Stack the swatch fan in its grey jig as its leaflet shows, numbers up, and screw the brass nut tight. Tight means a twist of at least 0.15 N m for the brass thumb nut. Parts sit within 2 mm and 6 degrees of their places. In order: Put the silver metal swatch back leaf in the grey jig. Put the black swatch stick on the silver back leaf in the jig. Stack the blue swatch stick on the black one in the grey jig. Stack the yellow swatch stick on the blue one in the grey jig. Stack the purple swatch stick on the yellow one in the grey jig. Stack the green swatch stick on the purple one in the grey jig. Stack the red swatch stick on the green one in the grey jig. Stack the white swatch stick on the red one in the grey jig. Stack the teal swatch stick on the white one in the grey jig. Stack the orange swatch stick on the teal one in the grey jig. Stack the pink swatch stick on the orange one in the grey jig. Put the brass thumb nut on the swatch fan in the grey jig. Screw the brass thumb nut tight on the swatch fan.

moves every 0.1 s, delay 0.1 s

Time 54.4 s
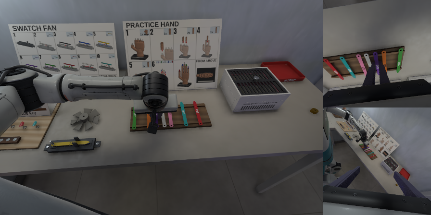C549 R602526261463564568570471566128e611525155 L494625348497591541400500493012e421560316 E517549

L497489500500501500500
L494488499500504500500
L485486498500509500500
L474484497500514500500
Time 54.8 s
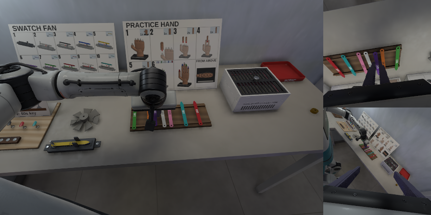C549 R602526261463564568570471566128e611525155 L493620348498591541400500495012e419558316 E517549

L462485494500520501500
L453486491499526501500
L445487487499532500500
L440489483500535500500
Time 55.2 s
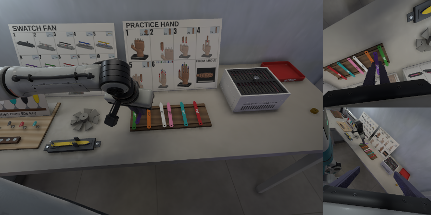C549 R602526261463563568570471566128e611525155 L477614345510591540403500525012e397551307 E517549

L442492481500534500500
L446495480499531500500
L448497479499530500500
L450499478500530501500
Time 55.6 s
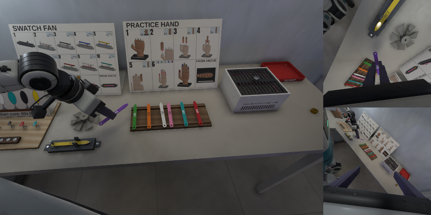C549 R602526261463563568570471566128e611525155 L453610337528591530427501568012e371539278 E517549

L451500476500530501500
L452503474500530500500e492488461
L454506473500528500500
L462509476500524500500
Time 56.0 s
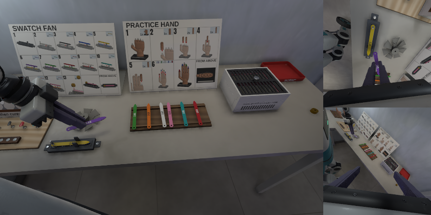C549 R602526261463564568570471566128e611525155 L431610327538591515463500593012e364531257 E517549

L472512480500519500500
L483513487500512501500
L491511493500506501500
L496506498
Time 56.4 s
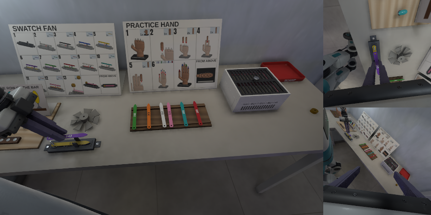C549 R602526261463564568570471566128e611525155 L418615319541591504490500600012e363529250 E517549

L499502500
hold
hold
L501502500
L501505500
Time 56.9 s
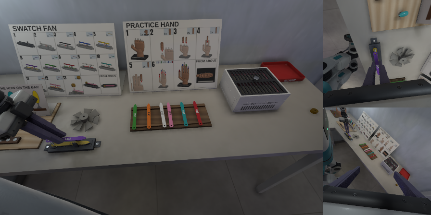C549 R602526261463564568570471566128e611525155 L417616318541591503492500600012e363529250 E517549

L501505500
L500504500
L500504500
L500505500
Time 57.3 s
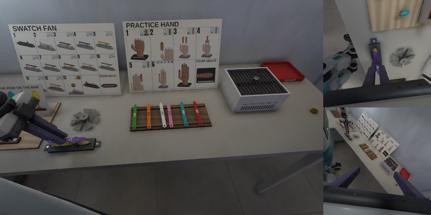C549 R602526261463564568570471566128e611525155 L418618318541591503492500600012e363530251 E517549

hold
hold
hold
L499505500
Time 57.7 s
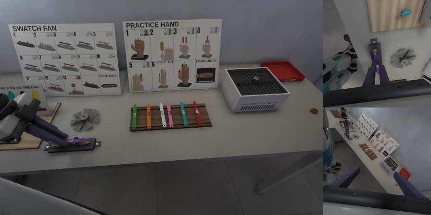C549 R602526261463564568570471566128e611525155 L418620318541591503492500600012e363530251 E517549

L499510500
L500509500
L500506500500501500507
hold
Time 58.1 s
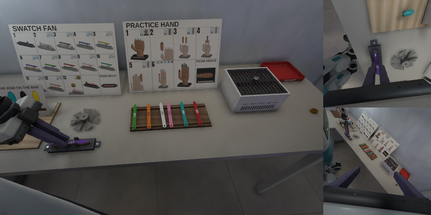C549 R602526261463564568570471566128e611525155 L418622318541591503492500600012e364530252 E517549

hold
hold
L500499500
L500494500
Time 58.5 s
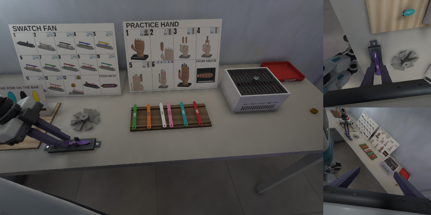C549 R602526261463564568570471566128e611525155 L417623318541591503493500600019e364530253 E517549

L500489500
L501486501500499500500
L503485503500497500500
L508483510500492500500
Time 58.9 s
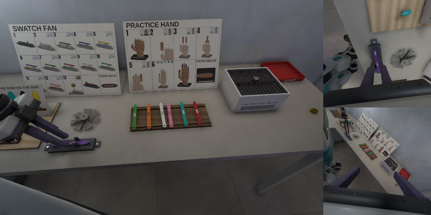C549 R602526261463564568570471566128e611525155 L418619318541591503492500600019e363530251 E517549

L515482517499486500500
L523484524499479500500
L529489529500474500500
L533494530500470501500
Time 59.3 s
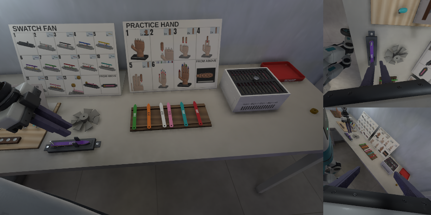C549 R602526261463564568570471566128e611525155 L424612325539591511472500596019e364530254 E517549

L536498529499468500500
L538501527500467500500
L539503523500466500500
L541505520500466500500
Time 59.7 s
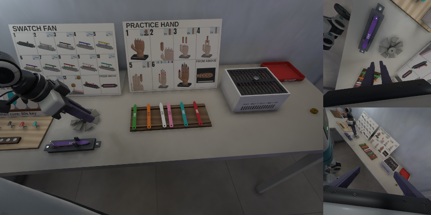C549 R602526261463564568570471566128e611525155 L439611338529592526432500574019e367535268 E517549

L542508517500465500500e531522557
L542510513501466500500
L541511510501468500500
L537513505500472499500
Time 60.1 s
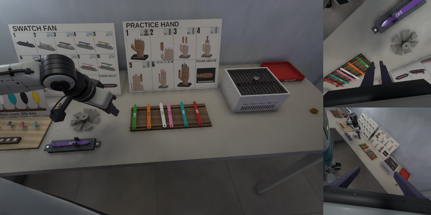C549 R602526261463564568570471566128e611525155 L457614345512592537405500531019e380545292 E517549

L531513502500478500500
L522512500500484500500
L514511500500490500500
L507508500500495499500
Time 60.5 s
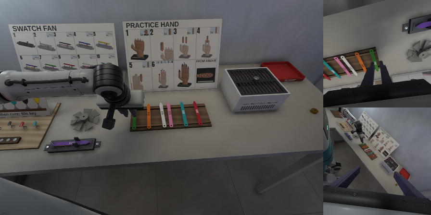C549 R602526261463564568570471566128e611525155 L471619346498592539400499497019e398554307 E517549

L503504500
hold
hold
hold
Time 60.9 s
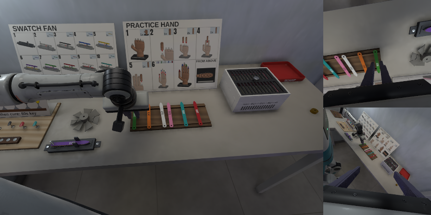C549 R602526261463564568570471566128e611525155 L473621346497592539400500493019e401555308 E517549

hold
L500504500
L500507500
L500508500
L500506500
L500504500
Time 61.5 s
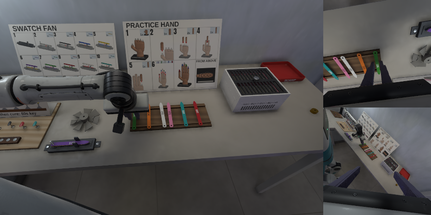C549 R602526261463564568570471566128e611525155 L473624346497592539400500493019e401556308 E517549

L500502500500500500490
hold
hold
hold
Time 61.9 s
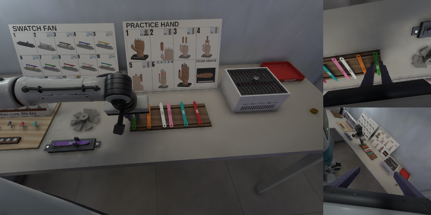C549 R602526261463564568570471566128e611525155 L473625346497592539400500493019e401557308 E517549

hold
hold
hold
L500496500
L500492500
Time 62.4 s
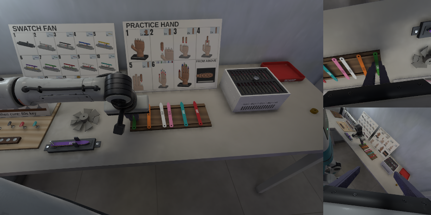C549 R602526261463564568570471566128e611525155 L473625346497592539400500493012e401557308 E517549

L498489500500501500500
L495488499500504500500
L487486497500509501500
L479484495500515500500
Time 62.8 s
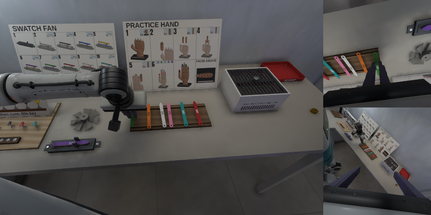C549 R602526261463564568570471566128e611525155 L471620346499592539400500497012e399555307 E517549

L472484493500522500500
L465485489499527500500
L460488486499531500500
L457490483500534500500
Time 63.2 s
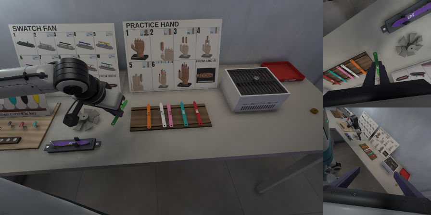C549 R602526261463564568570471566128e611525155 L458613342512592537405500532012e382547294 E517549

L458493481500534500500
L459494480500534500500
L460497478500533501500
L461499477500533501500e490487460
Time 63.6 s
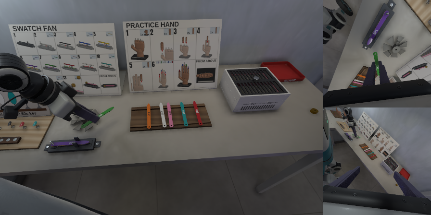C549 R602526261463563568570471566128e611525155 L439610334529592527433500574012e367535268 E517549

L463501476500532500500
L466504475500530500500
L470508476499527500500
L476510480499522500500
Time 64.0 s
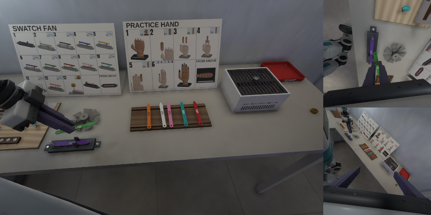C549 R602526261463564568570471566128e611525155 L424611323538592511472500596012e364530253 E517549

L483512486500516501500
L490513492500509501500
L496510496500504501500
L498504499
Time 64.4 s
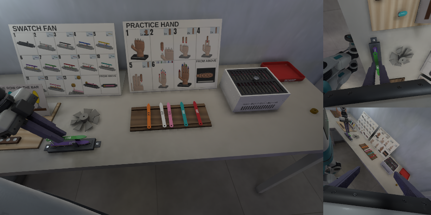C549 R602526261463564568570471566128e611525155 L418616318539592503492501600012e363529251 E517549

hold
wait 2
L500503500
L501505500
L501505500
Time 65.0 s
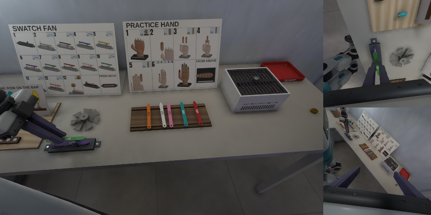C549 R602526261463564568570471566128e611525155 L417617318539592503493500600012e363529251 E517549

L500504501
L500504501
L500504500
hold
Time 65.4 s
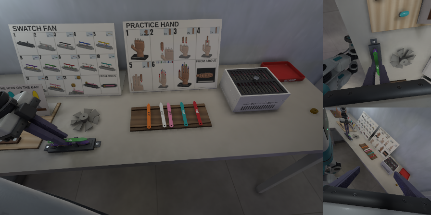C549 R602526261463564568570471566128e611525155 L417619318539592503493500600012e363530252 E517549

L500501500
hold
hold
L500504500
L500508500
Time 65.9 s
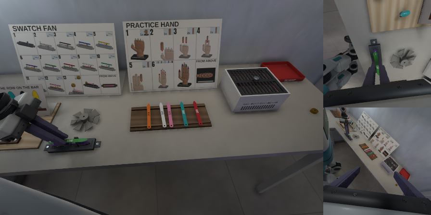C549 R602526261463564568570471566128e611525155 L417619318539592503493500600012e364530252 E517549

L500508500
L500505500500500500514
L499502500500500500507
hold
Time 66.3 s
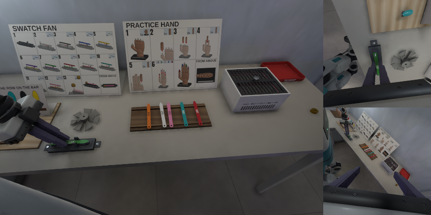C549 R602526261463564568570471566128e611525155 L417622318539592503493500600012e364530253 E517549

hold
L500500500
hold
L500499500
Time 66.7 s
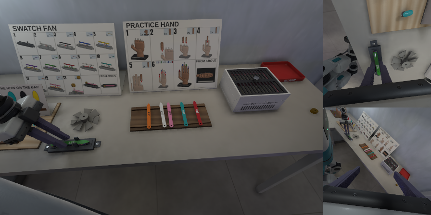C549 R602526261463564568570471566128e611525155 L417622318539592503493500600019e364530253 E517549

L500494500
L500489500
L502487500500499500500
L506487503500498499500
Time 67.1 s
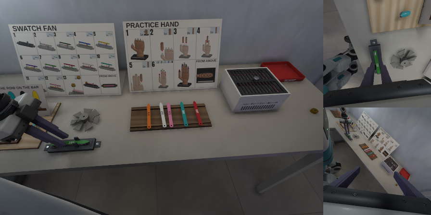C549 R602526261463564568570471566128e611525155 L417619318539592503492500600019e364530252 E517549

L514486508500495499500
L523485513500491500500
L535486518501487500500
L545489522501483499500
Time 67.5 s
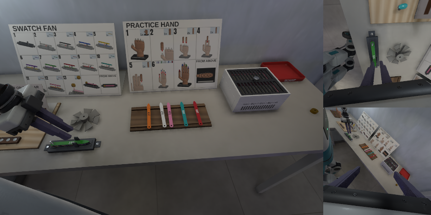C549 R602526261463564568570471566128e611525155 L425613322538592507482500598019e364530253 E517549

L553492525501479499500
L559494527501477499500
L562497526501476499500
L563499525501475499500e528522561
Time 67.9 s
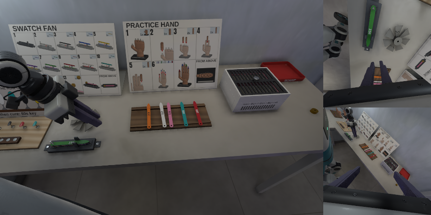C549 R602526261463564568570471566128e611525155 L449610333535592520453499588019e367536269 E517549

L563501522501475498500
L562501521501475498500
L562504518501475499500
L564505516501476499500
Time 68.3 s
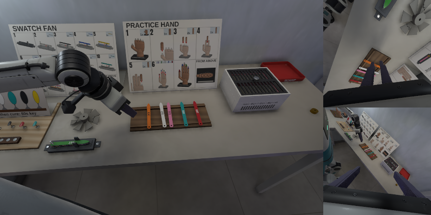C549 R602526261463564568570471566128e611525155 L476610343526591533424499565019e383545296 E517549

L564506514501476499500
L564507512501476499500e579515535
L564508509502476499500e582511525
L563508508502477499500
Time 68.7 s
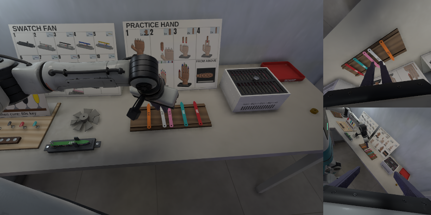C549 R602526261463564568570471566128e611525155 L504613349514590541406499534019e415554316 E517549

L558509505501478499500
L551511503501481499500
L541511502501485499500
L532511501501488499500
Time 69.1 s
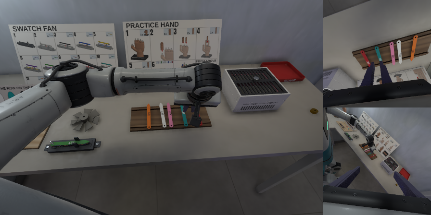C549 R602526261463564568570471566128e611525155 L528617351501589545400499504019e450558318 E517549

L521510501501492499500
L512509500500496499500
L505506500
hold
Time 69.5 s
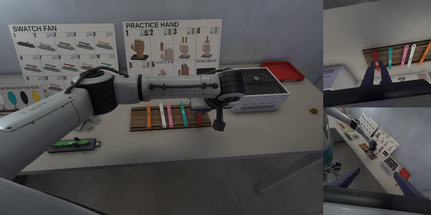C549 R602526261463564568570471566128e611525155 L537621351496589545400499493019e464560314 E517549

hold
hold
hold
L500505500
L500508501e500500500
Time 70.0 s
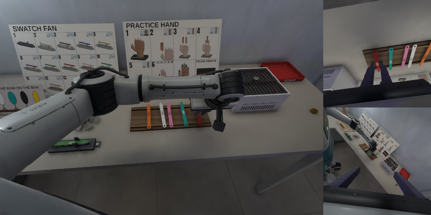C549 R602526261463564568570471566128e611525155 L537621351497589545400500493019e464560314 E517549

L500508501
L500505500
L500504499
L500502500500500500490
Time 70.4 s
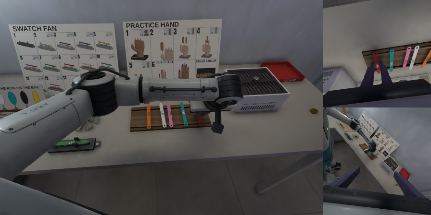C549 R602526261463564568570471566128e611525155 L537624351497589545400500493019e464561314 E517549

L500501500
hold
hold
hold
